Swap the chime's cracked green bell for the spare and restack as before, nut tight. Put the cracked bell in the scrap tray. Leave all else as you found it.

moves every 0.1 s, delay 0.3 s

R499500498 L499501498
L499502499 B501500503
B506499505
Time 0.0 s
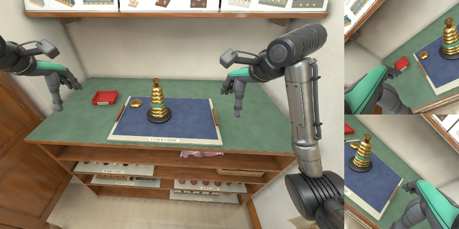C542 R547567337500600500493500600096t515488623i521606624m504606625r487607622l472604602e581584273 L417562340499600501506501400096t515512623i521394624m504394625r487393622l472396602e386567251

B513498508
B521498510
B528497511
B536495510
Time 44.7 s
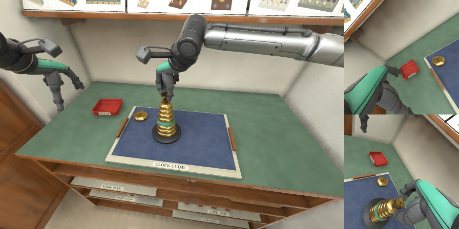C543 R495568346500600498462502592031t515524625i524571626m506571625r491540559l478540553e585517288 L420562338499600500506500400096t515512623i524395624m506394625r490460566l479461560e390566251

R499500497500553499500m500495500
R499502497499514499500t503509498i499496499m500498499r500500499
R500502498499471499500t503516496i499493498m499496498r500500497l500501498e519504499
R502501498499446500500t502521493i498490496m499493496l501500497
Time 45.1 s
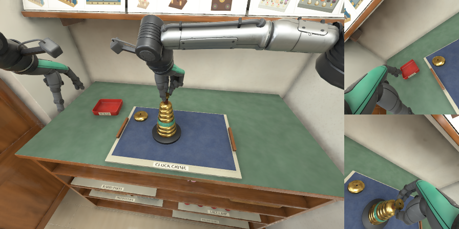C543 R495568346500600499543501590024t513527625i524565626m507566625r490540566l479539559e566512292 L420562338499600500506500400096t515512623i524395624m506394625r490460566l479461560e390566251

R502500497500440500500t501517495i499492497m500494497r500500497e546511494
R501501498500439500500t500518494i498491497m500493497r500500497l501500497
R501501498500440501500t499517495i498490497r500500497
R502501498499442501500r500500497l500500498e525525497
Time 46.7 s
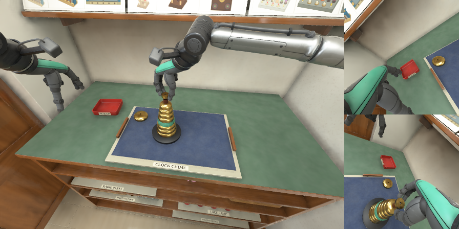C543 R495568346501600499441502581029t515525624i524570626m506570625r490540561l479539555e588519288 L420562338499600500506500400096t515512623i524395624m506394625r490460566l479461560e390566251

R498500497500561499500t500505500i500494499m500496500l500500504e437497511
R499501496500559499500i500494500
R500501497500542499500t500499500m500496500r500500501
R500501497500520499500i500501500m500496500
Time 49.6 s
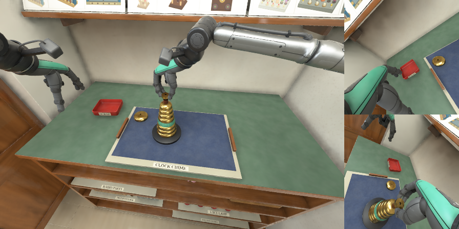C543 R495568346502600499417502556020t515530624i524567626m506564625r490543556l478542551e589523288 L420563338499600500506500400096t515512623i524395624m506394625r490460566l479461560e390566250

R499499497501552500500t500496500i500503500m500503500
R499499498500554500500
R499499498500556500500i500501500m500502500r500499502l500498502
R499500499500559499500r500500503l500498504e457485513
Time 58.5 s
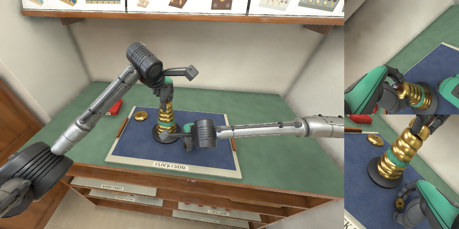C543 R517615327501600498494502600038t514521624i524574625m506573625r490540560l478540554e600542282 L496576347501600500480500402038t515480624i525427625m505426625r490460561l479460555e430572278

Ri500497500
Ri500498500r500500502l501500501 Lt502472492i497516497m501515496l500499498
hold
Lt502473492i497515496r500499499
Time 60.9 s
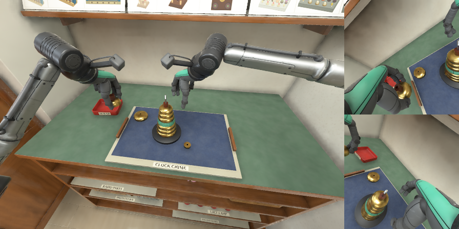C543 R507576351490599495468502595065t515507624i524587625m507587625r490540566l479539559e596528285 L448574344501600499501499400039t515481624i525428626m506426625r490457556l478458550e404572263

Li498512497m500511496
hold
Lt502475494i498513497m500512496
Lt502472493i498514497m500513496
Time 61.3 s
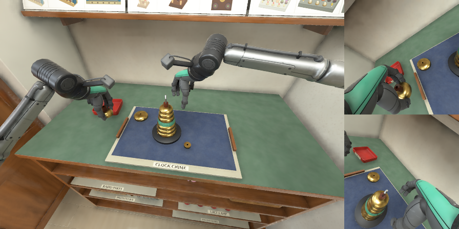C543 R507576351490599495468502595065t515507624i524587625m507587625r490540566l479539559e596528285 L440584343501600499505499400039t515481624i524427626m506427626r490457556l478458550e399576253

R495504497 Lt502470491i498516496m500514495
R487511493501500500500
R481516491 Lt502471492m500514496
R478516490 Li498515496
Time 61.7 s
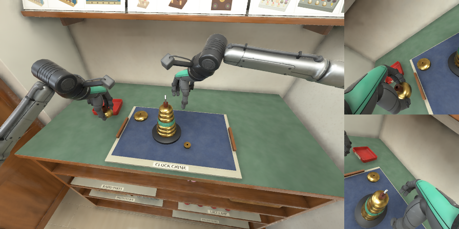C543 R507576351490599495469502595065t515507624i524587625m507587625r490540566l479539559e596528285 L440584343501600499505499400039t516481624i524427625m506427625r490457556l478458550e398576253

R478512491
R480509491
R486506493 Lt501473493i498514497m500513496
R493503496
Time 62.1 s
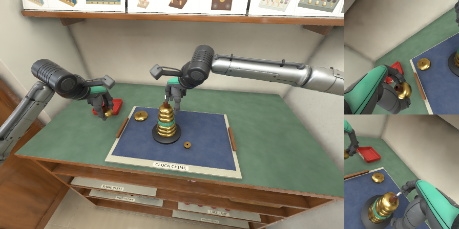C543 R500581348490599496469501595065t515507624i524587625m507587625r490540566l479539559e593529287 L440584343501600499505499400039t516481624i524428625m506427625r490457556l478458550e398576253

hold
R500500498 Lt502474493m501512496
Lt502475494i497513497
Rt500505500i500497500m500497500
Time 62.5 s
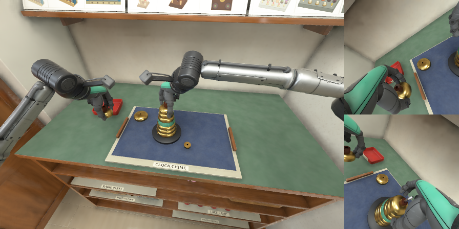C543 R495583346490599496469501595065t515507624i524587625m507587625r490540566l479539559e588531289 L440584343501600499505499400039t515481624i525428625m506427625r490457556l478458550e399576253

Rt500511500i500491500m500492500
Rt500513500i500487500m500488500 Lt502474493
Rt500501500i500496500m500496500
Rt500506500i500499500m500498500r500500499 Lt502472492i498514496
Rt501518497i499495499m500495498r500500497l500500498 Lt502471492i498515496m500513496
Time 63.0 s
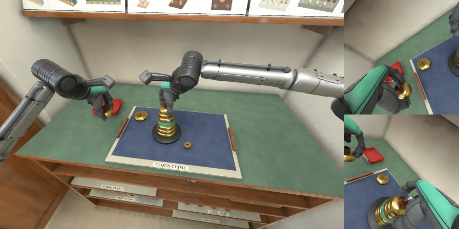C543 R495583346490599496469501595058t516511624i524584625m507584625r490540566l479539559e588531289 L440584343501600499505499400039t515481624i524428625m507427625r490457556l478458550e399576253

Rt502532492i499485498m499486496
Rt502531492m499486496r500500497l501500497 Lt503470491
Rt502531491i499484497m499484496r500500497 Lm500514495
Rl501501497
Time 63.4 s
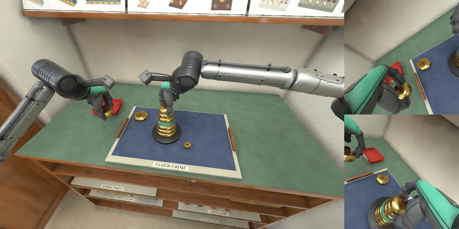C543 R495583346490599496468501595047t515517624i524579625m507579625r490540565l479539559e588531289 L440584343501600499505499400039t515481624i524427625m507427625r490457556l478458550e398576253

Rr500500497
Rt502531491m500485496r500500497l500500498
Rl500500498
Rr500501497l500500498
R500496498e493498503 Lt502471492m500513496
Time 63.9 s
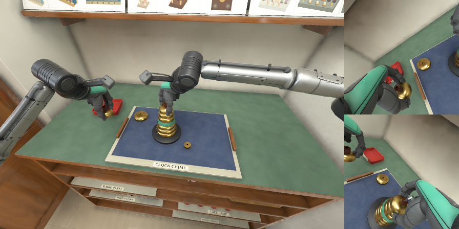C543 R495583346490599496469501595044t516518624i524577625m506577625r490540560l479540554e588531289 L440584343501600499505499400039t515481624i524427625m507427625r490457556l478458550e399576253

R500488498t502530492i498486498m500486497l500501499
R500478498 L505503496
R501470498t502529493r500501499l500501499 L514509490t502472493
R501466498t501528493i499486498l500501499 L525515484
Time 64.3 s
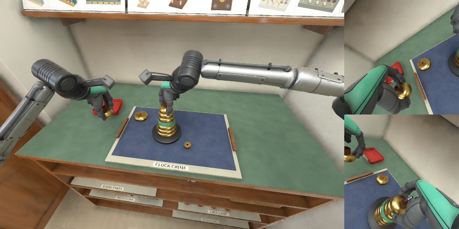C543 R495582346490599496469501595044t516518624i524577625m506577625r490541557l479540552e588530289 L440584343501600499505499400039t515481624i524427625m507427625r490457556l478458550e398576253

R500469498t501527493i499487497m500487496r500501499 L533520479
R506471498t501526494i499487498r499501499 L538522476t502473493i498514497m500512496
R517472498500502500500t502525494i498488498m500488497r499502499e503491497 L540524475e515514502
R531472499500503500500e513491492 L540524475e516513503
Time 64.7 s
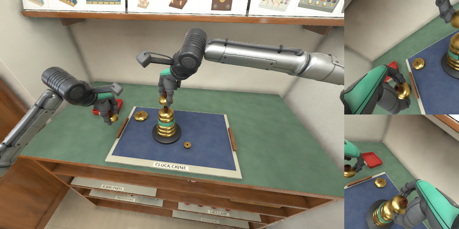C543 R495571346490599496469501595044t515518624i524577625m506578625r490541557l478541551e588526289 L447588340501600499506499400039t515481624i524428625m507427625r490457556l478458550e400578252

R544476499500505500500t502526494 L539523475
R553485500500505500500t502527493i499487497m500487496 L535520478
R556496501500506500500t502529492i499486497m500486496 L528516482
R554510501499506500500 L517511488
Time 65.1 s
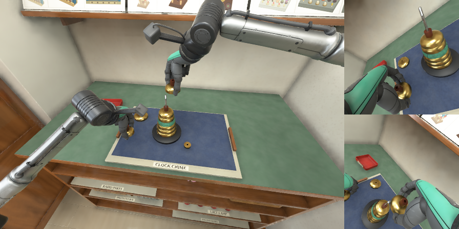C543 R503559347490599496471501596044t515518624i524577625m507578625r490543556l478542551e592521286 L462597330501600500506500400039t515481624i524427625m507427625r490457556l478458550e404584251

R550522501499507499500t503530492m499486496e522512483 L507505494
R546532500499507499500 L501502498
R542538500500507499500 L500500499501500500500
R539542500500506500500 L500500498
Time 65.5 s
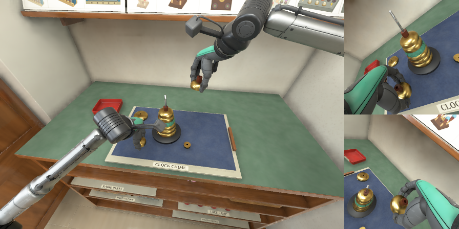C543 R525559348490599497479501598044t515518624i524577625m507578625r490543556l478542551e606523277 L472603325501600500506499400039t515481624i524427625m507427625r490457556l478458550e409588250

R537544500500506500500
R533540500500505500500
R526532499500504499500
R517520499500503499500
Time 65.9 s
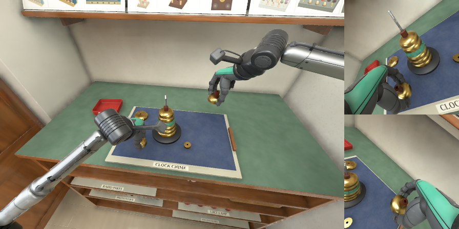C543 R542574349490599498489501599044t515518624i524577625m506578625r490543556l478542551e615529267 L472603325501600500506500400039t515481624i524427625m507427625r490457556l478458550e409588250

R508509498
hold
hold
hold
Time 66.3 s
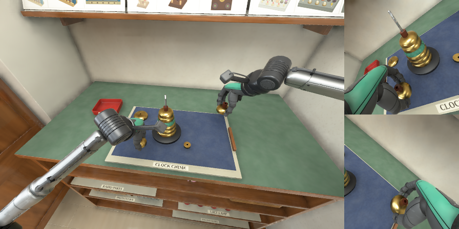C543 R551586349491600498494502600044t515518624i524577625m506578625r490543556l478542551e619534262 L472603325501600500506500400039t515481624i524427625m507427625r490457556l478458550e409588250

hold
L500511499t503474494i498513497
L500521500t502477494i498512497m500510497
L500526500t502480496i499511498m500509498
L500522499t501481496i499510498m500508498
L500517498t501482496i499509498
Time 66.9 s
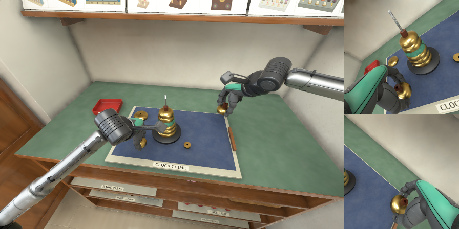C543 R551586349491600498494501600044t515518624i524577625m506578625r490543556l478542551e620534262 L472604325501600500506500400039t515481624i524427625m507427625r490457556l478458550e409589250

L500511498t501483497m500508498
L500506499t501484497
Lm500507498
Lt501485497i498508498m500506498
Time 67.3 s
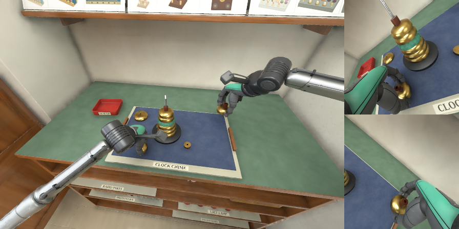C543 R551586349491600498494501600044t515518624i524577625m506578625r490543556l478542551e620534262 L472613325501600500506500400039t515481624i524427625m506426625r490457556l478458550e409590246

Li498507499
hold
L500501498m500506499
L500500498
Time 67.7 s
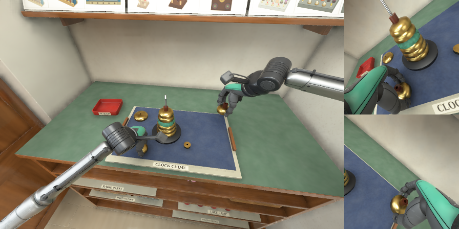C543 R551586349491600498494501600044t515518624i524577625m506578625r490543556l478542551e620534262 L472614325501600500506500400040t515482624i524428625m506427625r490457556l478458550e409591246

Lt501492499i499504499m500503499
L500499499t500501500i500501500m500501500
Li500499500m500499500
Lt500502500i500499500m500498500
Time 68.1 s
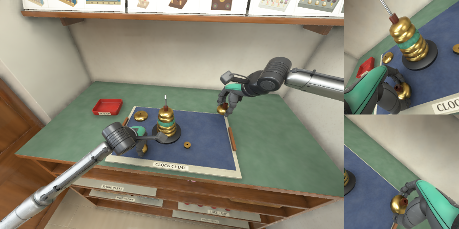C543 R551586349491600498494501600044t515518624i524577625m506578625r490543556l478542551e620534262 L472614325501600500506500400040t515482624i524427625m506426625r490457556l478458550e409591246

Lt500501500i500498500m500498500
Lt500502500i500497500m500497500
Lt500507500i500492500m500492500r500500503l500501503
Lt500505500i500492500r500501504
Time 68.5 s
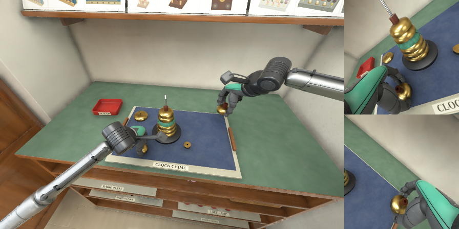C543 R551586349491600498494501600044t515518624i524577625m506578625r490543556l478542551e620534262 L472614325501600500506500400044t515484624i524426625m506425625r490457556l478458550e409591246

Lr500502507l501502506
Ll501501503
Lr500499504
Rt504529492i497486497m500486496 Lr500500502l501501503
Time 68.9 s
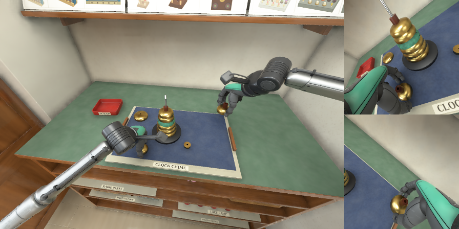C543 R551586349491600498494501600044t515518624i524577625m506578625r490543556l478542551e620534262 L472613325501600500506500400057t515490624i524418626m506418625r490458559l478459553e409591246

Lr500500502
Lr500501502
Rt502531491i499484497m500486496 Ll500500502
hold
